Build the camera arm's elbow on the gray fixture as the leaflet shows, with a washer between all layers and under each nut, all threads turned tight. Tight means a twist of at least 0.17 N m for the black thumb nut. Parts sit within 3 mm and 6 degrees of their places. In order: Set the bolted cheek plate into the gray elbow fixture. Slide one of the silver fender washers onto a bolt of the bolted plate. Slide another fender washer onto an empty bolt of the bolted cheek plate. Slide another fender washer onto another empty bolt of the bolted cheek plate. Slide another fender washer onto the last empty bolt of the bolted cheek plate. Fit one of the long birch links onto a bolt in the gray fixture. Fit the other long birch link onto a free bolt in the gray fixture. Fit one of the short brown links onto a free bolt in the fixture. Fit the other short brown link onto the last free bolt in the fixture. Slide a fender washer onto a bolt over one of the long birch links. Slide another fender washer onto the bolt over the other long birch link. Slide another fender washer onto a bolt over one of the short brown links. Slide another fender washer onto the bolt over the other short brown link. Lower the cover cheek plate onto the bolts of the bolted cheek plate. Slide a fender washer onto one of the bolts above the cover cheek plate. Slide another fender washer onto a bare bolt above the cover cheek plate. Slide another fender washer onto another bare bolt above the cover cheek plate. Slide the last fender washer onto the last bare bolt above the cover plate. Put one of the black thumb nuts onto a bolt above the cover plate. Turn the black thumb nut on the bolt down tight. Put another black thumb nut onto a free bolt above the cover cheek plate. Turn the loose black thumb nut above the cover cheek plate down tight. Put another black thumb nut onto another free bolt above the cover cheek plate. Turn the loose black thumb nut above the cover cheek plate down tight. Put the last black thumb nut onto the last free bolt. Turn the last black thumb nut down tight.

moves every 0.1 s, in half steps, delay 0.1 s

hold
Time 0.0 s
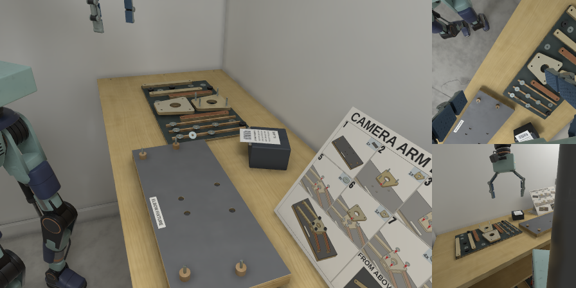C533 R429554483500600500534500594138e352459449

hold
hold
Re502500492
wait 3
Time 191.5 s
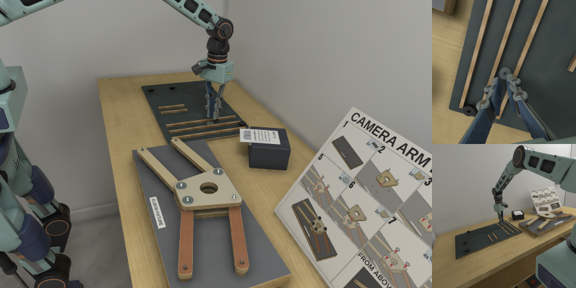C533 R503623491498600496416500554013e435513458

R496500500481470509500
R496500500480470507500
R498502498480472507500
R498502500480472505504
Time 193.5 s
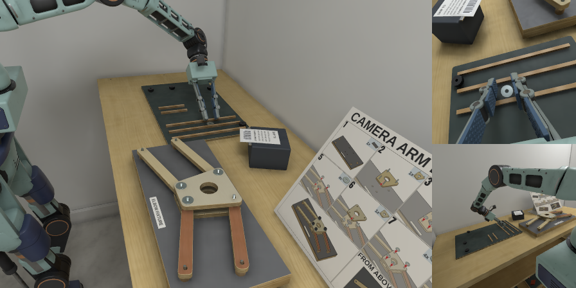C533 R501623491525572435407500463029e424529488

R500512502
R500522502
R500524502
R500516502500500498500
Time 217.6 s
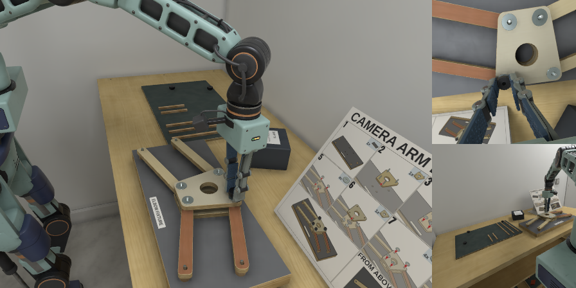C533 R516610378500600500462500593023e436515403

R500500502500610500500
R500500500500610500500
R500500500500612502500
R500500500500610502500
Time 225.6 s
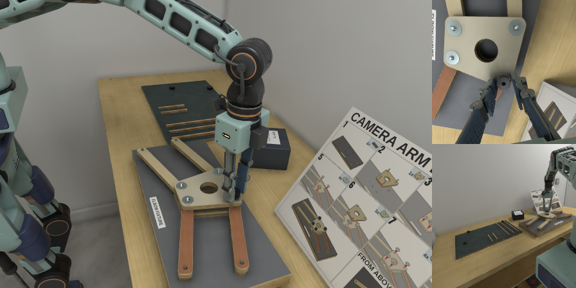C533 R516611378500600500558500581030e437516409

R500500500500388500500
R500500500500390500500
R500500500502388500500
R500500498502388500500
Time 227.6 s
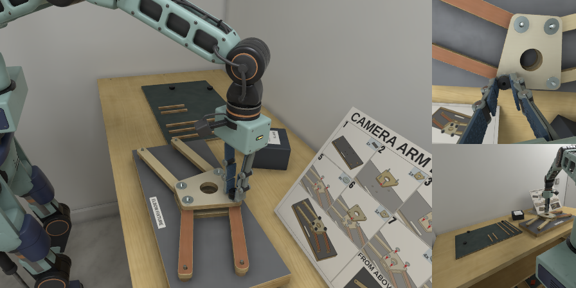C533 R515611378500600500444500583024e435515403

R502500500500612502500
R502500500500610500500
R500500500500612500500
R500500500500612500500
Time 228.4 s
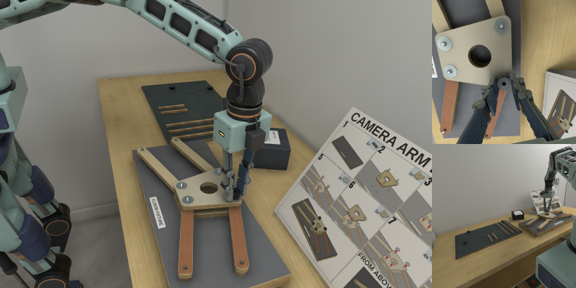C533 R516611378500600501589500546024e438516410

R500502500498610502500
R500502500498612502500
R500502500498612502500
R500502500500612502500
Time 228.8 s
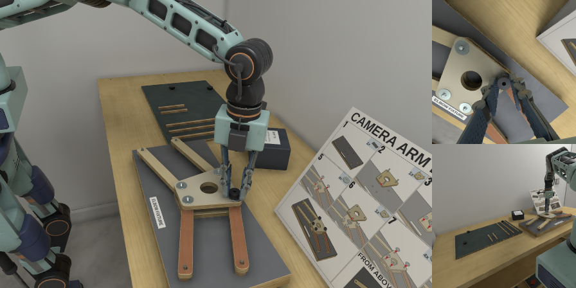C533 R516611378500600500594500466024e439517414

R500502500500604502500
R500502500500566502500
hold
R500500500500504500500
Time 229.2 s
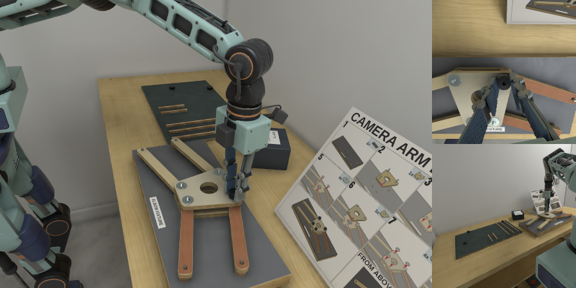C533 R516611378500600500558500419024e440518416

hold
hold
R500500500500452500510
R500500500500406500506
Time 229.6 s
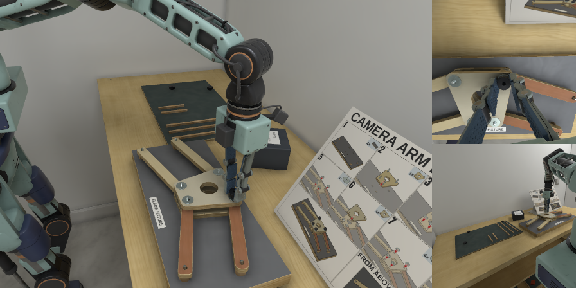C533 R516611378500600500561500421024e440518417

R500500500502390500500
R500500500502390500500
R500500500500388500500
R500500500500388498500
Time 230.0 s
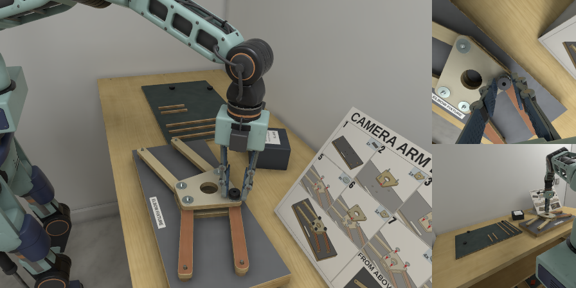C533 R516611378500600500600500491030e439517413

R500500500500390500500
R500500500500388500500
R500500500502388500500
R500500500502388500500
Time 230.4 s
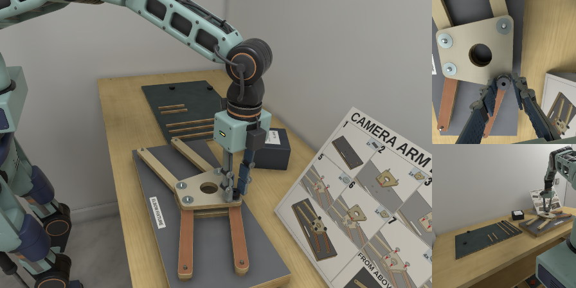C533 R516611378500600500574500568030e438516410

R500500498500388500500
R500500500500388500500
R500500500500390500500
R500500500500388498500
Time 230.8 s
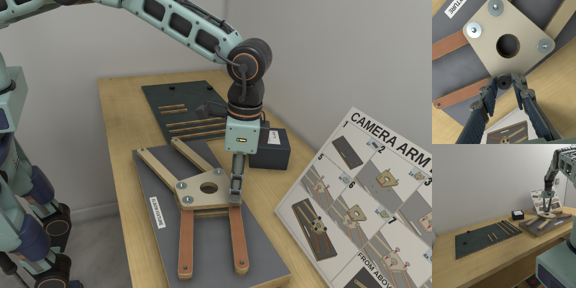C533 R516611378500600500499500600030e437516406

R498500500502390498500
R498500500502388500500
R500500500500388500500
R502500500500388500500
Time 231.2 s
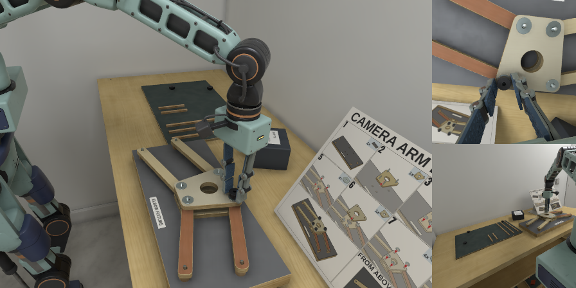C533 R515611378500600500425500566030e435515402

R500500500500390500500
R500500500500390498500
R500500500500388498500
R498498500500404500486
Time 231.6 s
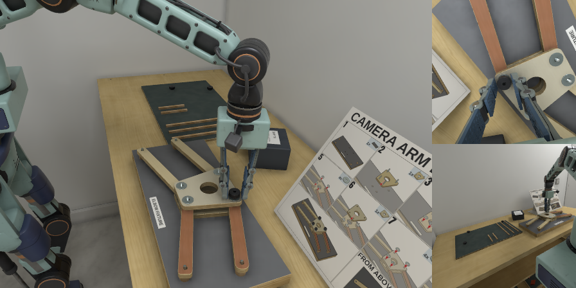C533 R516611378500600500401500489030e434516399

R500500500500482500500
R500500500500564500500
R500500500500604500500
R500500500500612500500
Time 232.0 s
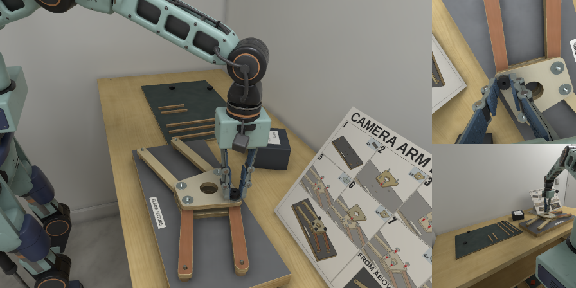C533 R515611378500600500400500493023e434516398

R500500500500612502492
R500500500500612502500
R500500500500612502500
R500500500500612502500
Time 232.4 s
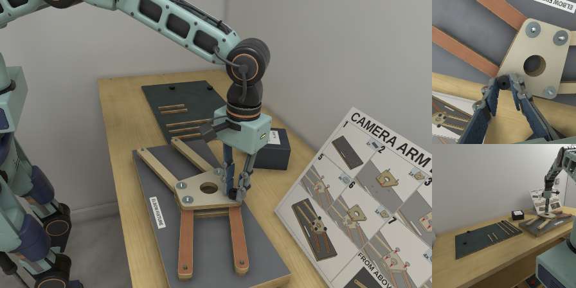C533 R515611378500600500429500570023e435515402

R500500500500610502500
R500500500500612502500
R500500500500610502500
R500500500500610500500
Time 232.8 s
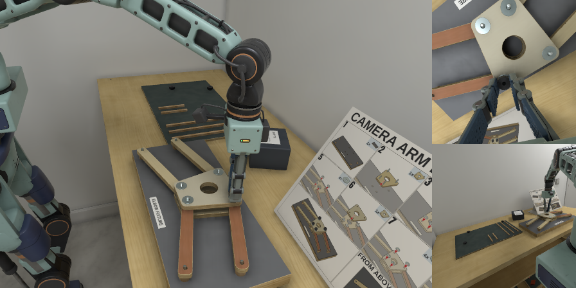C533 R516611378500600500504500600023e436515405

R500500500498612500500
R500502500498612502500
R500502500500612502500
R500502500500612500504
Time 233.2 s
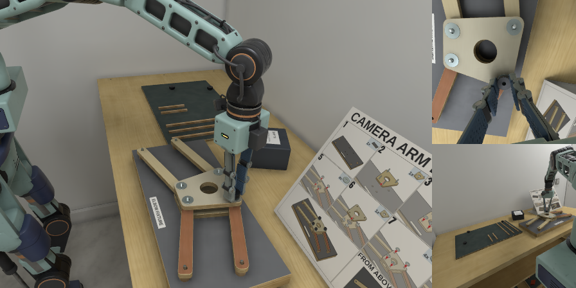C533 R516611378500600500577500564022e438516409

R500502500498612500500
R500502500500612502500
R500502500500610502500
R500502500498610502500
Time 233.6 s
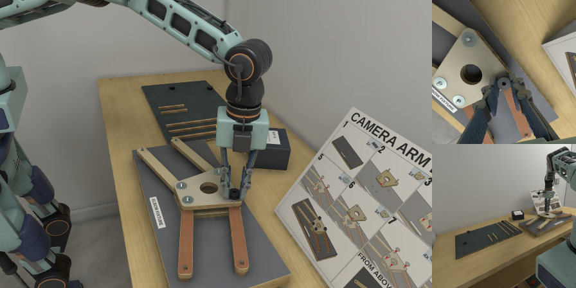C533 R516611378500600501599500486022e439517413

R500502500498612502500
R502502500500604502500
R502502500500564502500
hold
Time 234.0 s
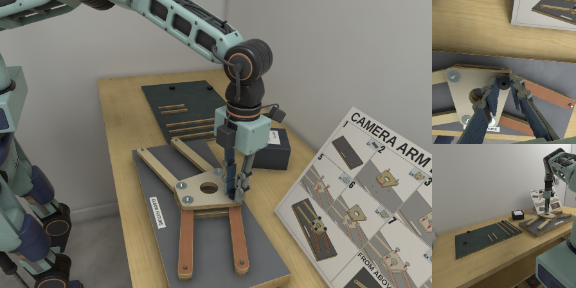C533 R516611378500600500561500421022e440518416

R500502500500504500500
hold
hold
R502502500500452500510
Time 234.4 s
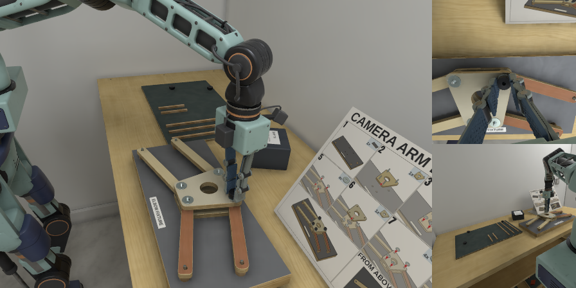C533 R516611378501600500557500418022e440518416

R502502500500406500508
R500500500500388500500
R498498500500388500500
R500498500500388500500
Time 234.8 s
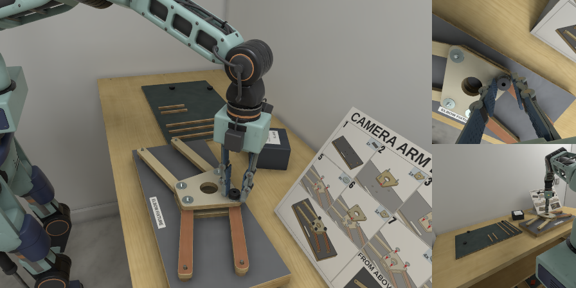C533 R516611378500600500595500470030e439517414

R500500500500390500500
R500500500500388500500
R500500500500388500500
R500500500500388500500
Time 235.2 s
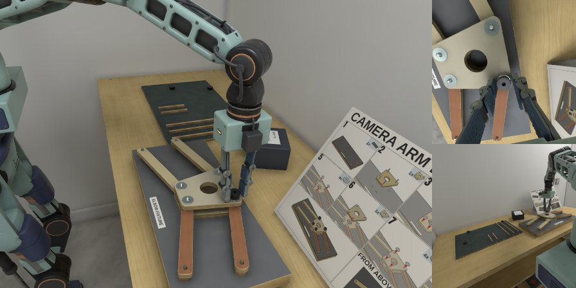C533 R516611378500600500586500551030e438516411

R500500500502388500500
R500500500502390500500
R500500500500390500500
R500500500500390500500
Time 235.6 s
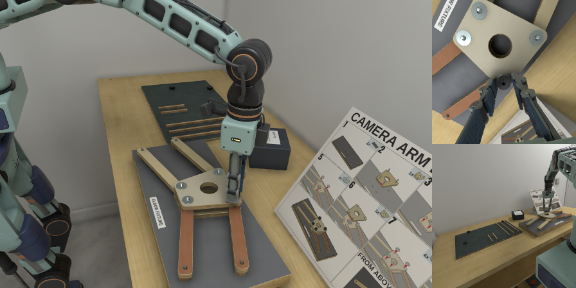C533 R516611378500600500520500598030e437516407

R500500500500390500500
R498500500500388500500
R500500500502388500500
R500500500502390498500
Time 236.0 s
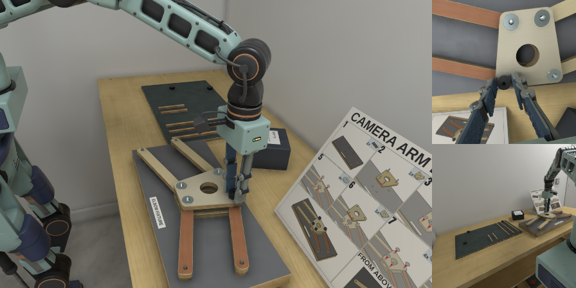C533 R516611378500600500441500581030e436515404

R500502500500388498500
R500498500500388500500
R500498500500388500500
R500502498500390500500
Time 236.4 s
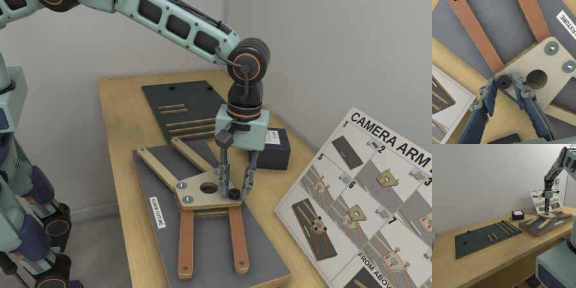C533 R516611378500600500401500510030e435516400

R498500500500406498485
R500500502500482500500
R500498500500564500500
R502500500500604500500
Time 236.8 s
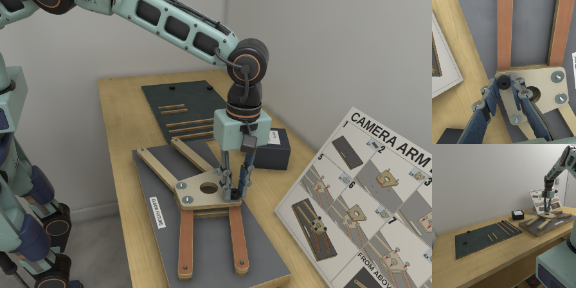C533 R515611378500600500403500474024e434516397

R500500500500612500500
R500500500500612500500
R500500500500612502500
R500500500500610502500
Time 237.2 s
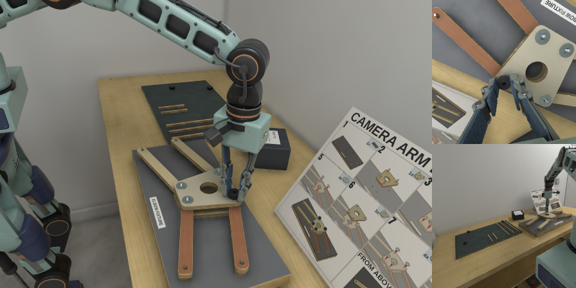C533 R515611378500600500416500554024e435515401

R500500500500612502500
R500500500500612502500
R500500500500612502500
R500500500500612500500
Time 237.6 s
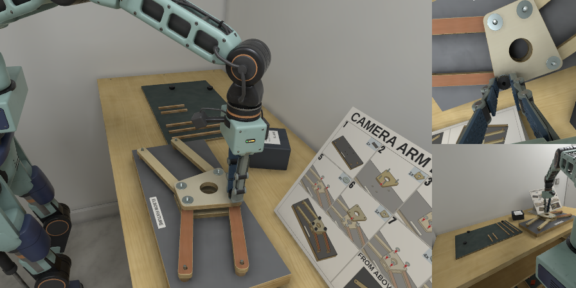C533 R516611378500600500484500599024e436515405

R500500500500610500500
R500500502500612502500
R500500502500610502500
R500500500500610500500
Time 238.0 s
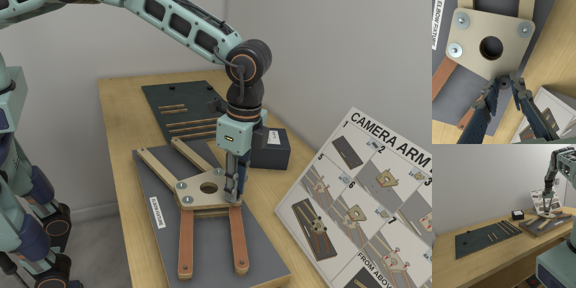C533 R516611378500600500562500578024e437516408

R498500500498612502500
R500500500498612502500
R500500500500610502500
R500500500500612502500
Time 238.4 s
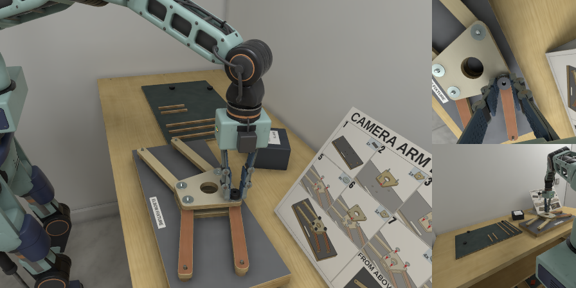C533 R516611378500600500600500507024e439516412

R500500500500612502500
R500500500498612502500
R500500500500606502500
R500500500500568502500
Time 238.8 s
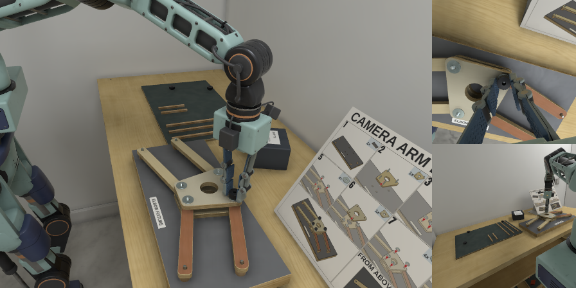C533 R516611378500600500573500431024e440517415

R500502500500526500500
hold
hold
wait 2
R500500500500540500500
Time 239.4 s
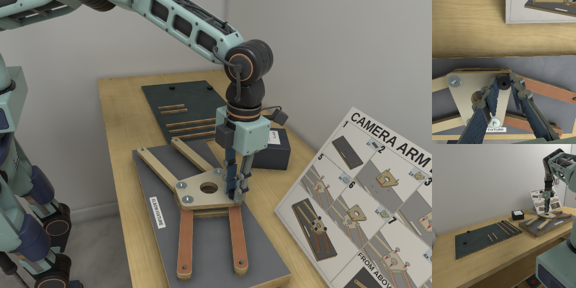C533 R516611378500600500557500418023e440518416

R500502500500574500500
R500502500500556500500
R500500500500522500500
hold
